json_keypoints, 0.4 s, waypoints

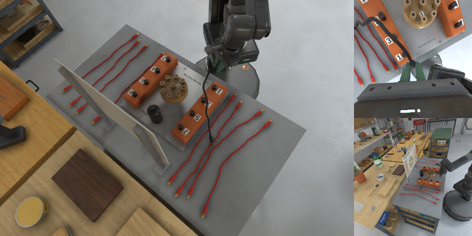R 399 -181 181, -9 -23 -97, -94 -30 16, 13. Base. Camera 970 -370 981, -43 -2 -90, 17 98 -10
{"arm": {"points": [410.5, -153.8, 297.0, 414.8, -176.3, 178.1, 383.9, -186.1, 183.3]}, "base": [0.0, 0.0, 0.000]}

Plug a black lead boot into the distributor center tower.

{"arm": {"points": [382.1, -231.3, 284.4, 398.2, -294.8, 183.3, 378.6, -299.1, 184.9]}, "base": [-0.1, 0.0, 0.001]}
